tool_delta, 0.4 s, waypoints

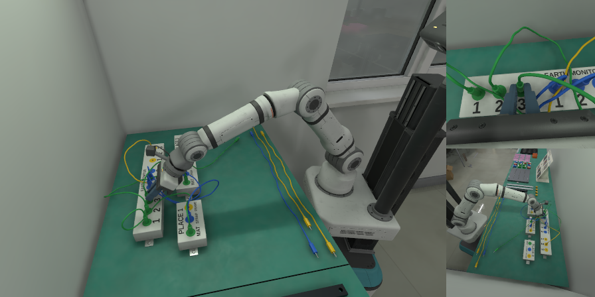R -240 556 523, -66 74 -12, -18 0 98, 12. Base. Camera 1424, -1 59 81, 100 1 0

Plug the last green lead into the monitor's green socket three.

R488500513500500500488
